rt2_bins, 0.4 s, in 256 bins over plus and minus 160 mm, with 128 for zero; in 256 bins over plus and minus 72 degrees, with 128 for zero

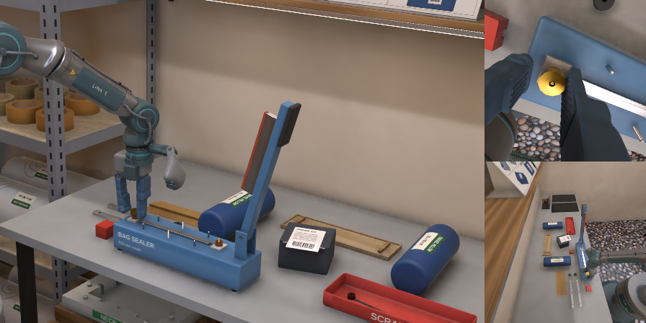R 438 -303 94, 0 0 -100, -12 -99 0, 32. Base. Camera -1101 -1032 854, 90 28 -34, 31 -95 4

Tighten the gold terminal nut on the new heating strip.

0 137 131 128 128 128 217 164 128 128 128
